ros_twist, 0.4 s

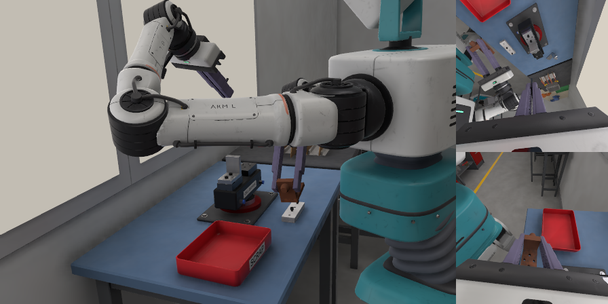R 266 117 1005, -35 58 -74, 91 39 -12, 40. L 443 132 1213, 14 -73 -67, 99 12 8, 4. Base. Camera -344 812 1355, 73 -63 -27, -66 -75 -6

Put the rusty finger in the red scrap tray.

right_twist: {linear: {x: -0.016, y: 0.234, z: -0.069}, angular: {x: 0.27, y: -0.03, z: 0.01}}
right_gripper: {position: 0.030}
left_twist: {linear: {x: 0.000, y: 0.000, z: 0.000}, angular: {x: 0.00, y: 0.00, z: 0.00}}
left_gripper: {position: 0.000}
cmd_vel: {linear: {x: 0.000, y: 0.000}, angular: {z: 0.000}}
